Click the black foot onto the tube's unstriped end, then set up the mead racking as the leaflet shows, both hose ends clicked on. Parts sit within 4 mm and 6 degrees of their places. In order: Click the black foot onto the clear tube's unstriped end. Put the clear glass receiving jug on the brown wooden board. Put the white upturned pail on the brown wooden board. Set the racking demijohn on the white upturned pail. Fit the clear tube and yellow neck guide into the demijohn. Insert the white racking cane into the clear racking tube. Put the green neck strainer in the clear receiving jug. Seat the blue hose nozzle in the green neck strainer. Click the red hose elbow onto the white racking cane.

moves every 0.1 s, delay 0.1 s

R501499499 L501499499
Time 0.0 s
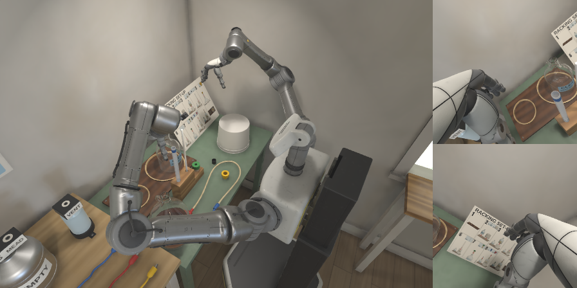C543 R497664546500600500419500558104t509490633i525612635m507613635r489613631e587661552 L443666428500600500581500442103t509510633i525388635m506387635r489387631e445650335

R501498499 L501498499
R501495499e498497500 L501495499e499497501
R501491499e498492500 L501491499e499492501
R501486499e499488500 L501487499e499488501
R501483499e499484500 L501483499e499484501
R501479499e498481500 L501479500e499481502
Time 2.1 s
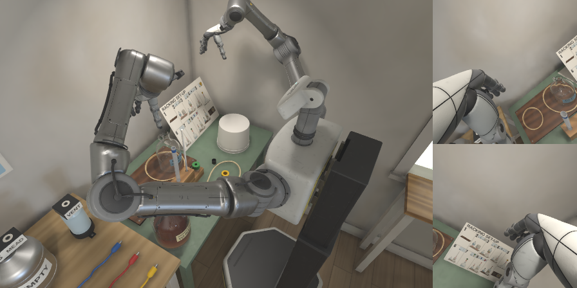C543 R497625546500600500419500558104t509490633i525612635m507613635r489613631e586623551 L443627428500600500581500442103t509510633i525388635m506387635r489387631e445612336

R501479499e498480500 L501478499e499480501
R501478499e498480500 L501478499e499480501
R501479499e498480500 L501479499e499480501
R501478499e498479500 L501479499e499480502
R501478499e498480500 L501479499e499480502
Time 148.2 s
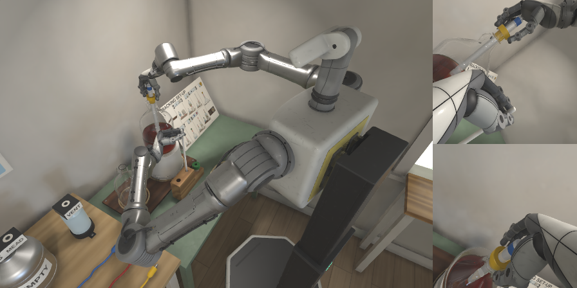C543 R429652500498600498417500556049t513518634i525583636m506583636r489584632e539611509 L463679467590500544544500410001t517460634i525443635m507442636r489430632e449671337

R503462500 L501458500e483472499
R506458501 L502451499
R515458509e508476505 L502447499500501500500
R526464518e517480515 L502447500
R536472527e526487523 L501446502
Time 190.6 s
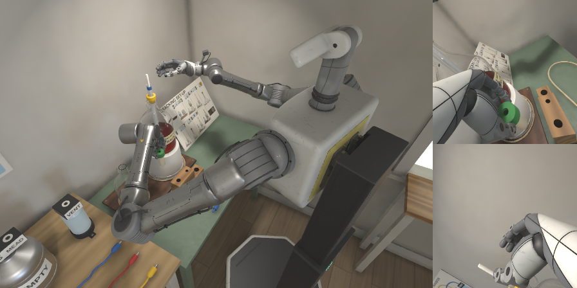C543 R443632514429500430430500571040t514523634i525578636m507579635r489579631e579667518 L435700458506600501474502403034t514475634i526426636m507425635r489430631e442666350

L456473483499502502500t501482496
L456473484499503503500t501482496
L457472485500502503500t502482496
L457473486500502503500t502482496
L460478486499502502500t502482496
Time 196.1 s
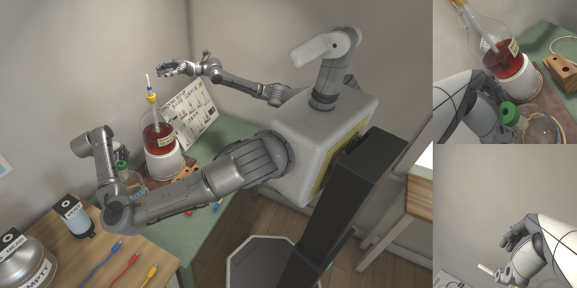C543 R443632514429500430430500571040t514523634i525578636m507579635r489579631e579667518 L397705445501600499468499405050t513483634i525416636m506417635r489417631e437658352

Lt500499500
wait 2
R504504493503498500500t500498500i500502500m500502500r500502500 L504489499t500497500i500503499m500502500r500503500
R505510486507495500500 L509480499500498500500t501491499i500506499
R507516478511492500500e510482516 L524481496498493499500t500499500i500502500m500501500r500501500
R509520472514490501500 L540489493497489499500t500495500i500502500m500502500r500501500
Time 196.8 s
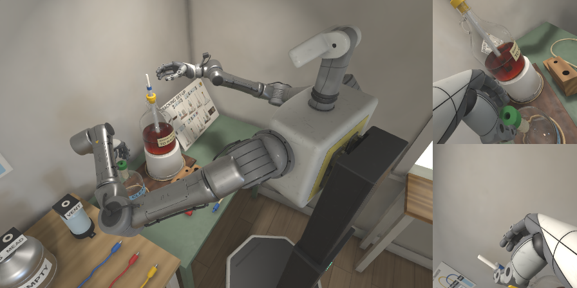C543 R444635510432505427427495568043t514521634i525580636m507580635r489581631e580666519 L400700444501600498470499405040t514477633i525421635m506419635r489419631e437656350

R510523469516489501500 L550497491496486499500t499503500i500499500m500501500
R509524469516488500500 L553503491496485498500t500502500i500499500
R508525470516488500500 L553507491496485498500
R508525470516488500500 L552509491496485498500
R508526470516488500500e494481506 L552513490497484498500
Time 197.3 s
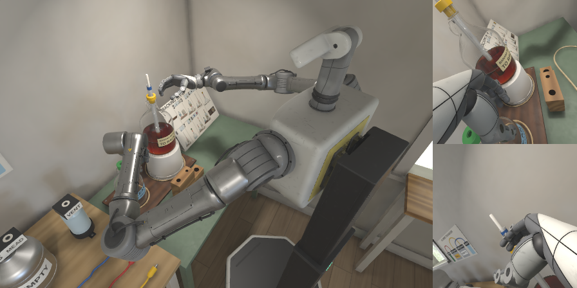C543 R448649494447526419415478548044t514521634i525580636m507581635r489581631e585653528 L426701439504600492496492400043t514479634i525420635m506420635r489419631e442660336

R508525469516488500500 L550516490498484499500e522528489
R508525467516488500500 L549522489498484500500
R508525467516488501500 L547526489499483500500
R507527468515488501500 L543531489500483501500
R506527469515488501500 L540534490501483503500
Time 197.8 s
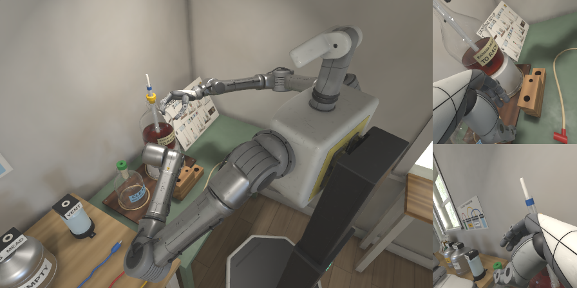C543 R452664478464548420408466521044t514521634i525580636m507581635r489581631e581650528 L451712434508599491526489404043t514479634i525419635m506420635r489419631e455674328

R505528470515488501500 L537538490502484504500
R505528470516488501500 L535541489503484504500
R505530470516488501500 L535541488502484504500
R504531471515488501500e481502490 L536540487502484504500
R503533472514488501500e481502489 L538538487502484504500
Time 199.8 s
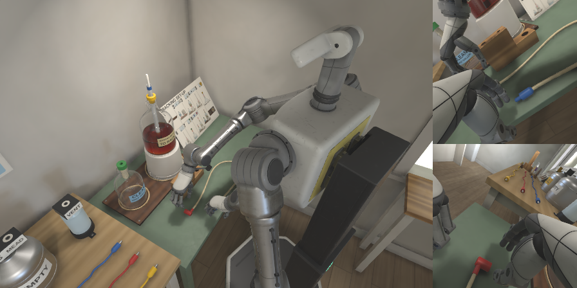C543 R465751427501600495447496415044t514521634i525580636m507581635r489581631e547667493 L504757416500600500586500450043t514479634i525419635m506420635r489419631e542701317

R505514494505496501500
hold
hold
hold
R501499500
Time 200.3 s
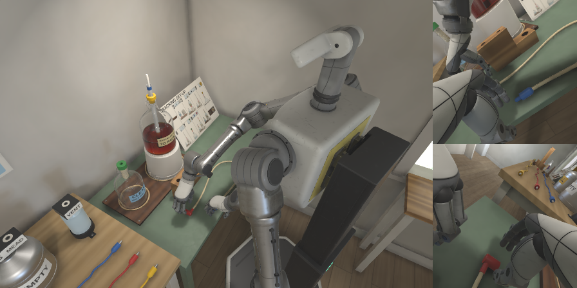C543 R466757425500600501451500413044t514521634i525580636m507581635r489581631e545669487 L504757416500600500586500450043t514479634i525419635m506420635r489419631e542701317

hold
R500500500 L500500499
R500500501
hold
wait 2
R501509499t501504500i500496500m500496500r500497500
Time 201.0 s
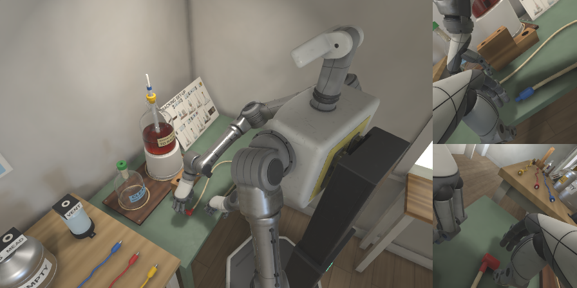C543 R466757426500600501451500413044t514521634i525580636m507581635r489581631e545669487 L504758416500600500586500450043t514479634i525419635m506420635r489419631e541701317

R501520499499501500500t501505500i500494500m500495500r500495500
R501525498t501505500i500494500m500495500r500495500
R500523499t501504500i500494500m500495500r500495500
R500514499500500500500t501504500i500494500m500495500r500495500
Rt501504500i500494500m500495500r500495500
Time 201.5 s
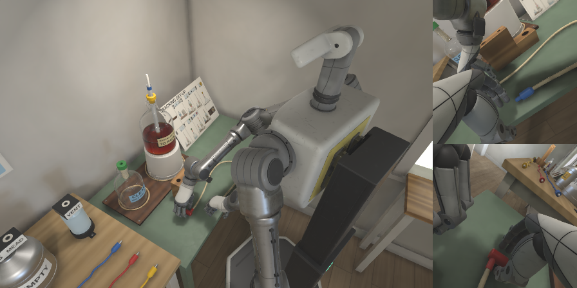C543 R466767425500600499451500413032t515526634i525573636m507575635r489576631e545674481 L504758416500600500586500450043t514479634i525419635m506420635r489419631e541701317

Rt501504500i500494500m500495500r500495500
Rt501504500i500494500m500495500r500495500
Rt501504500i500493500m500495500r500495500
Rt500499500i500498499m500494500r500495500
Rm500494500r500495500
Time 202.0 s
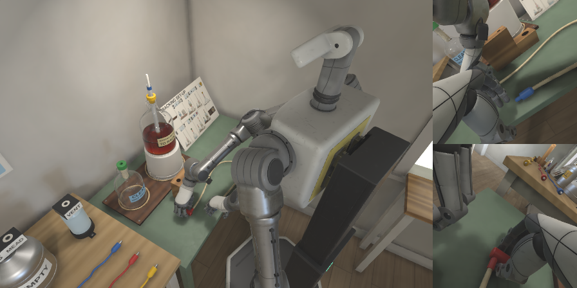C543 R466768425500600499450500413020t515531634i525566636m507567636r489567631e545675479 L504758416500600500586500450043t514479634i525419635m506420635r489419631e541701317

Rt501507498i499494498m500499499r500494500
Rt502518495i499490497m500499498r500494500
Rt503526492i498485495m500496497
Rt503526492i497484495m500494497
Rt502524492i497484494m499493497
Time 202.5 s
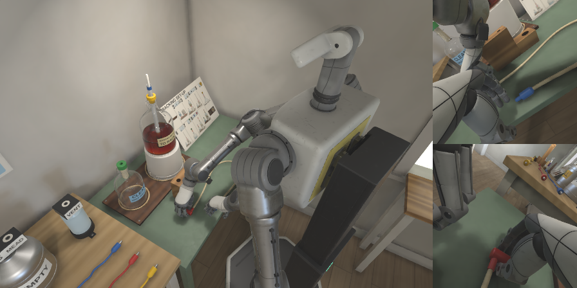C543 R466768425501600499450500413016t516532634i526564636m507565635r489559631e545675479 L504758416500600500586500450043t514479634i525419635m506420635r489419631e541701317

Rr500505500
Ri498488495
Rm500493497r500505500
Ri498487496r500506501
Rt504522493r500507501
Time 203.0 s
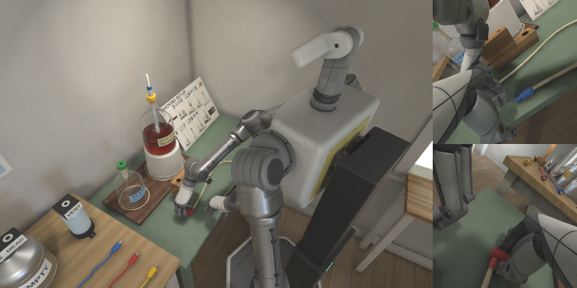C543 R466768425501600499450500413016t516533634i525565636m506565635r489563631e545675479 L504758416500600500586500450043t514479634i525419635m506420635r489419631e541701317

Rr500507501
Ri498488496r500507500
Rr500507500
hold
hold
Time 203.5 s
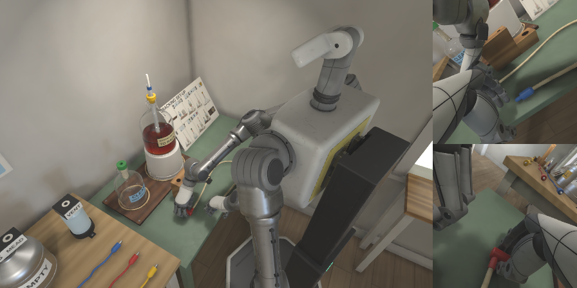C543 R466768425501600499450500413016t516533634i525565636m507566635r489574632e545675479 L504758416500600500586500450043t514479634i525419635m506420635r489419631e541701317

R501492500e498494506 L500499508
R501484500 L499499518
R501474500 L497499530e491514528
R501468501 L496498537e480516533
R501471500 L497498533e475514529
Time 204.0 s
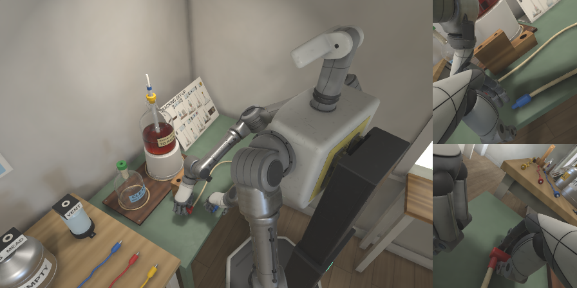C543 R466762425500600500450500413016t516533634i525565636m507566635r489577632e545671484 L503758423500600500586500450043t514479634i525419635m506420635r489419631e540705324

R501479500 L498498523e482509521
R502489498 L499499511
R502495499 L501499504501501500500
hold
hold
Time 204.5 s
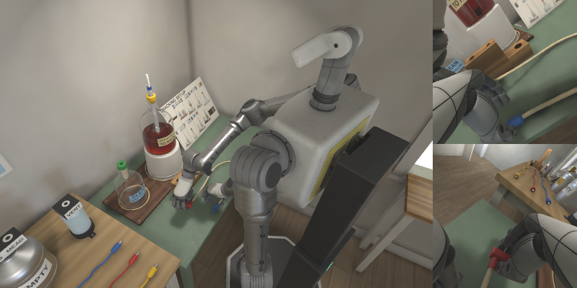C543 R466753425500600499450500413016t516533634i525565636m507566635r489577632e545667489 L502757434500600500586500449043t514479634i525419635m506420635r489419631e533709333

hold
L501510500t500499500i500501500m500501500r500502500
L501520499t501496500i500504500m500504500r500505500
L501525499499499500500r500505500
L501523500i500504500m500504500r500505500
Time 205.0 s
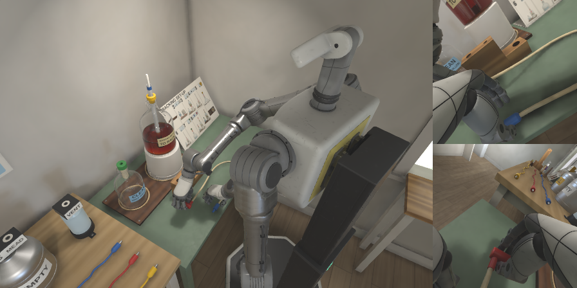C543 R466753425500600499450500413016t516533634i525565636m507566635r489577632e545667489 L502762434500600500586500449040t514478634i525421635m506421635r489421631e532709333

L501514500t500497500i500504500m500504500r500505500
L501505499i500504500m500504500r500505500
Lt500497500i500504500m500504500r500505500
Lt500497500i500504500m500504500r500505500
Li500505500m500504500r500505500
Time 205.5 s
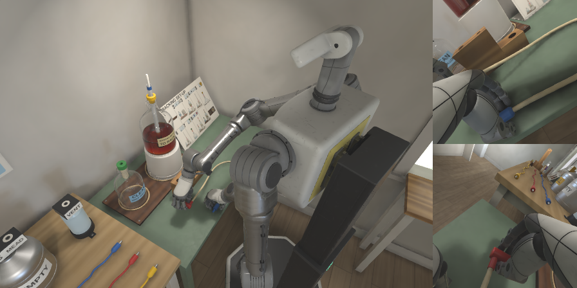C543 R466753425500600499450500413016t516533634i525565636m507566635r489577632e545667489 L502768434500600500586500450030t515473634i525427635m506428635r489430631e533709334

Lt500497500i500505500m500504500r500505500
Lt500497500i500505500m500504500r500505500
Lt500497500i500505500m500504500r500505500
Lt501497500i500505500m500505500r500505500
Lt501496500i500505500m500505500r500505500
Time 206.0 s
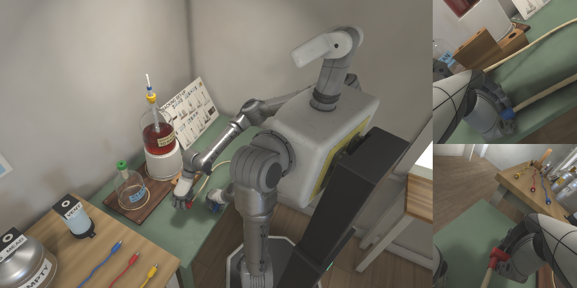C543 R466753425500600499450500413016t516533634i525565636m507566635r489577632e545667489 L502768433500600500586500450019t515469634i525434636m506434635r489437632e533709334

Lt500501500i500506500m501500500r500506500
Lt501492498i499505498m500501499r500502499
Lt503484496i498508497m500504498r500491500
Lt503483496i498506497r500492499
Lt503485496r501489502
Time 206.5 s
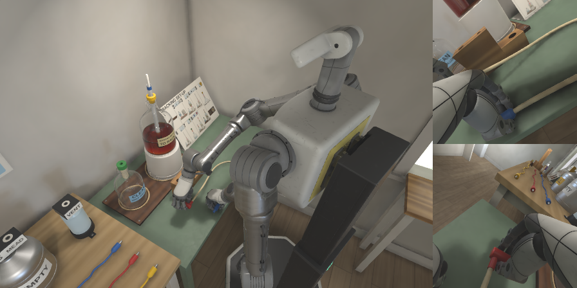C543 R466753425500600499450500413016t516533634i525565636m507566635r489577632e545667489 L502768433500600500586500450015t515469634i525437636m507436635r489440632e533709334

Li499507497r501487502
Lr500486502
Lt502487496r500488501
Lr500488500
Lr500488499
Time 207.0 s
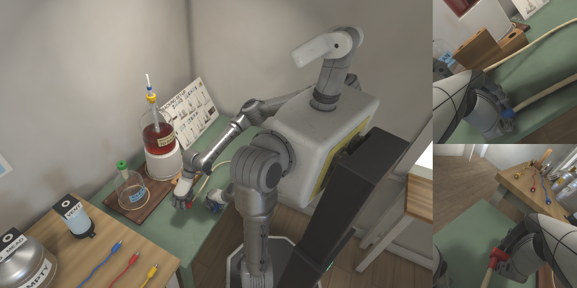C543 R466753425500600499450500413016t516533634i525565636m507566635r489577632e545667489 L502768433500600500586500450015t516467634i525436635m507436635r489420634e533709334

hold
hold
hold
R501489505497503500500 L500489500e497500499
R500477510494507499500 L499477500502499501500e498500497
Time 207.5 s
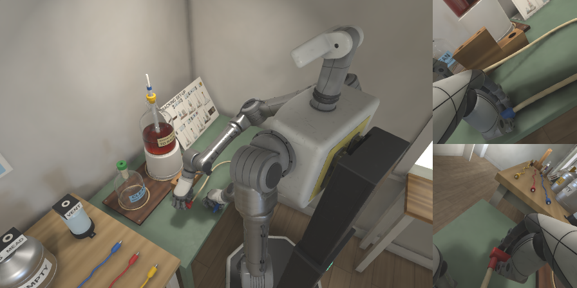C543 R466753425500600499450500413016t516533634i525565636m507566635r489577632e545667489 L502768433500600500586500450015t516467634i525436635m507436635r489408633e533709334

R500465517491510499500 L493466499506497501500e499498492
R500457521489513499500 L486462498510495500500
R500453523487514499500 L480466497514493500500
R500453523486514498500 L478473496516492500500
R500453525486515498500 L476477496517491501500
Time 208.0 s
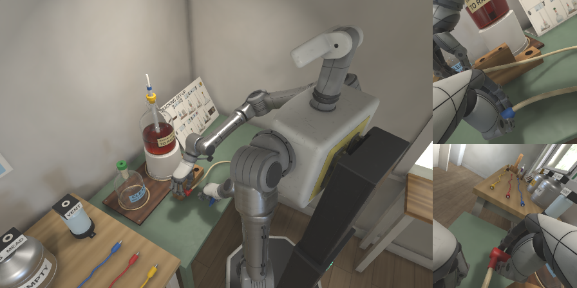C543 R465735433500599483435487425016t516533634i525565636m507566635r489577632e553663503 L496752433500599513590506456015t516467633i525436635m507436635r489408633e533707328

R500453525486515499500e524490526 L475478496517491501500
R501452526486515499500 L473477497518491501500e499495487
R501452527487514499500 L472476499518492501500
R501453528486514499500 L469473501517492502500
R501452529486514499500 L467472502517492502500
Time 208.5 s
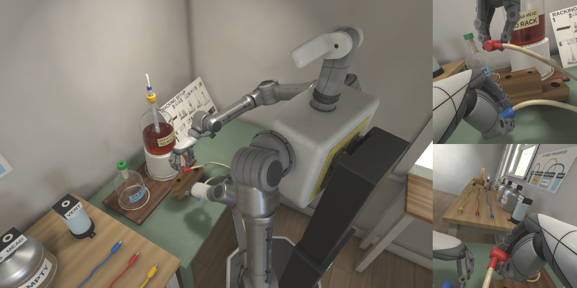C543 R465710446495592460417473450016t516533634i525565636m507566635r489577632e566658516 L481740433495590543595518474015t516467633i525436635m507436635r489408633e533705321

R501452530486514499500 L466471502518492502500
R501452531487514500500 L464469503518492502500e498502507
R502454532487514500500 L462467505517492502500e495505512
R502454533487514500500 L461466506517492502500e495507517
R502455534487513501500 L461467506517492503500e496509521
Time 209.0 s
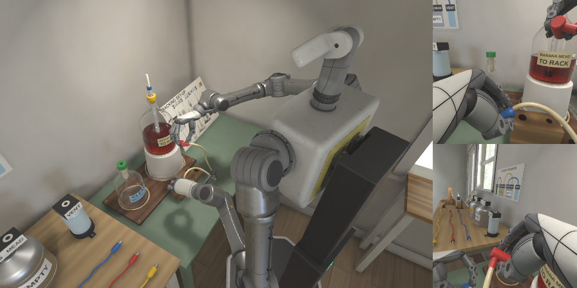C543 R464684462482580442408466481016t516533634i525565636m507566635r489577632e579654525 L462723436485572567597525495015t516467633i525436635m507436635r489408633e532705322

R503455534488513501500 L460468506517492503500e496509524
R503456535488513501500 L459469506518492502500e488508523
R503457535488512502500 L459470506518492501500e482507522
R501458536488512502500 L458471505518492500500e478507522
R499458536488513501500 L457473505518492500500e477506524
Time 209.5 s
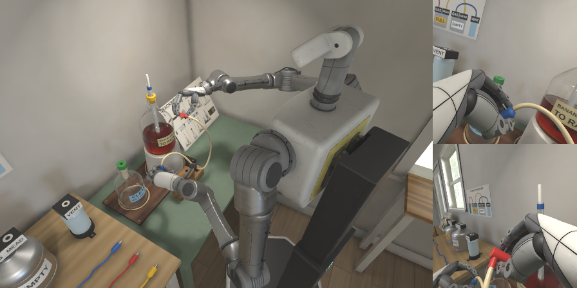C543 R464660480466565432408463511016t516533634i525565636m507566635r489577632e590651530 L439706440473548584595526516015t516467633i525436635m507436635r489408633e525709332

R497458534487513501500 L457476504518492499500e475504523
R495458531486513502500 L457478503517492499500e479504527
R491461526485513502500 L457480502517493498500e480503529
R487464521485512502500 L458482502518493497500e484504534
R483467516484512502500 L458484502518493497500e490504542
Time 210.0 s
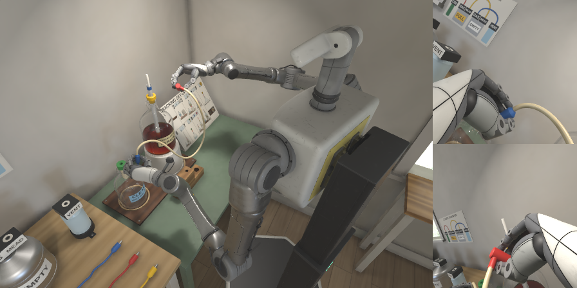C543 R461638498448546428415468541016t516533634i525565636m507566635r489577632e593650531 L415692443462520590592516535015t516467633i525436635m507436635r489408633e513711344

R479470511484511502500 L461487502516493497500e495503548
R475475504483510502500 L474500501511495498500e505502544
R471479498483510502500 L488512500505497499500e516502540
R469482493483510502500 L497512499502498500500e515502528
R467484490483510502500 Le507500514
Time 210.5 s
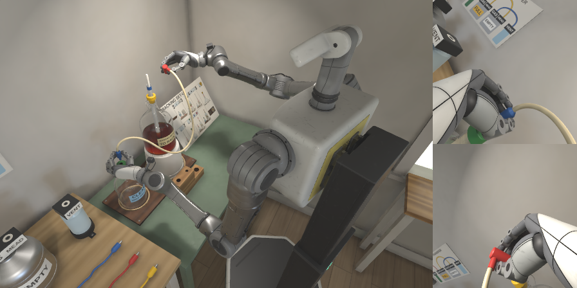C543 R448622504434523429425482564016t516533634i525565636m507566635r489577632e579659522 L398690444455501589589502545015t516467633i525436635m507436636r489408633e513712364

R466486488482509502500 L501500499
R467489488483509502500e459512462
R476500491488507502500e476508476
R487511495494504502500e491507488
R497511498497502501500e498506494
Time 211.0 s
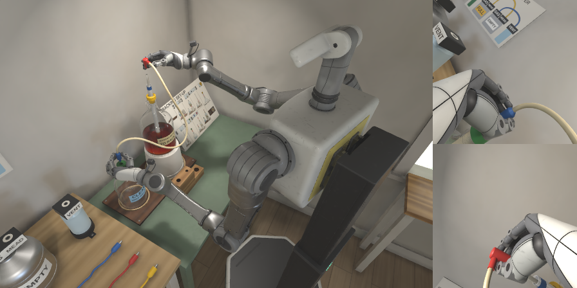C543 R431616500423502436436501577016t516533634i525565636m507566635r489577632e559666506 L398691444454500589589502546015t516467633i525436635m507436636r489408633e515712367

hold
R502499498
hold
hold
hold
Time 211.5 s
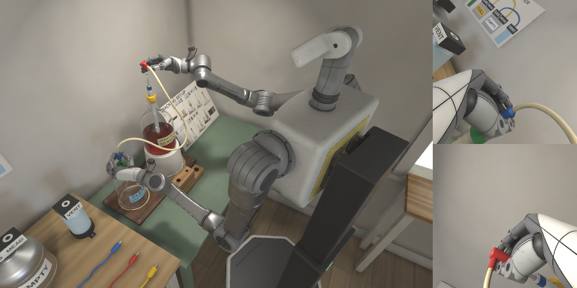C543 R430619500422500438438502578016t516533634i525565636m507566635r489577632e559668504 L398691444454500589589502546015t516467633i525436635m507436636r489408633e515713367

hold
L502498501
hold
L502498500
hold
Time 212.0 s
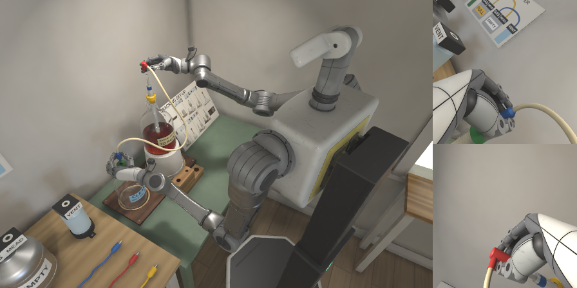C543 R430619500422500438438502578016t516533634i525565636m507566635r489577632e559668504 L398691444454500589589502546015t516467633i525436635m507436636r489408633e515713367

hold
hold
L501500499499500499500
L501502498498500498500
R502498499 L501503497498500497500
L501502497498500497500
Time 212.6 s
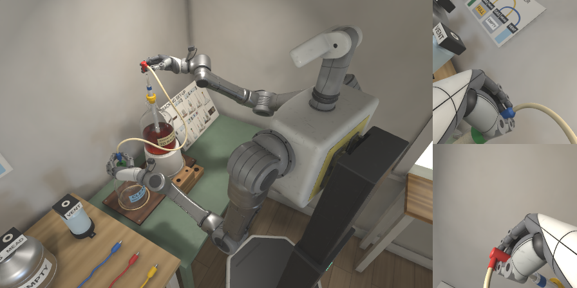C543 R430619500422500438438502578016t516533634i525565636m507566635r489577632e559668504 L398692444454502589589502546015t516467633i525436635m507436636r489408633e514713365

L501501499
R502499500 L501500500
hold
hold
L502501500
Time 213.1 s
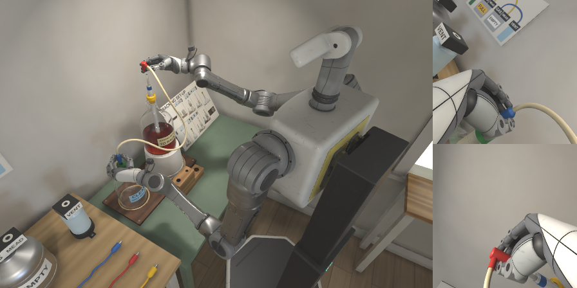C543 R430619500422500438438502578016t516533634i525565636m507566635r489577632e559668504 L398693443454505589589500546015t516467633i525436635m507436636r489408633e511712361

L501504500
L501505501
L502504501
L502502500
hold
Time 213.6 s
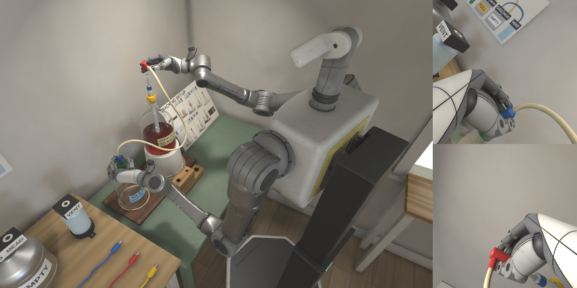C543 R430619500422500438438502578016t516533634i525565636m507566635r489577632e559668504 L398695443454505589589500546015t516467633i525436635m507436636r489408633e513713363

hold
hold
hold
hold
L501504500
